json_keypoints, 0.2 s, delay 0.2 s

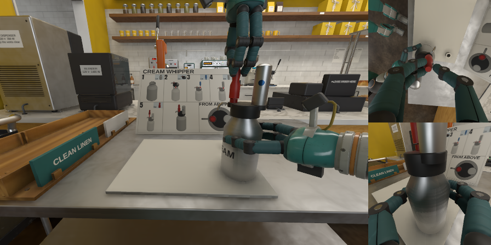R 522 47 103, 46 87 -15, 88 -47 0, 72, tips 0 -47 145, 12 41 146, -12 42 146. L 526 77 244, 1 0 -100, 88 48 1, 11, tips 0 15 145, 12 -13 147, -12 -14 147. Base. Head 25 17. Camera 192 40 224, 87 40 -29, 42 -91 0
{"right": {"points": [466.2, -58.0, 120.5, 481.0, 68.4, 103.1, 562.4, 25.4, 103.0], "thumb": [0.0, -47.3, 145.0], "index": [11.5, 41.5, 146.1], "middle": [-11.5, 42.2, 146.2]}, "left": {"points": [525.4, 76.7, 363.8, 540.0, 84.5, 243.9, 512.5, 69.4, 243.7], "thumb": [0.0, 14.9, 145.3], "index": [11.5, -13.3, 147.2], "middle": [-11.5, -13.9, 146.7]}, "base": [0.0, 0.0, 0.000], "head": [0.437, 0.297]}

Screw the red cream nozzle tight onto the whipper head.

{"right": {"points": [466.2, -58.1, 120.6, 487.5, 64.9, 103.2, 555.9, 28.7, 103.1], "thumb": [0.0, -5.5, 134.3], "index": [11.5, 8.7, 138.7], "middle": [-11.5, 10.3, 139.4]}, "left": {"points": [524.9, 76.9, 364.1, 534.4, 81.9, 244.1, 516.8, 72.4, 244.0], "thumb": [0.0, 6.2, 142.1], "index": [11.5, -3.9, 143.7], "middle": [-11.5, -6.0, 144.2]}, "base": [-0.2, 0.1, 0.000], "head": [0.435, 0.297]}
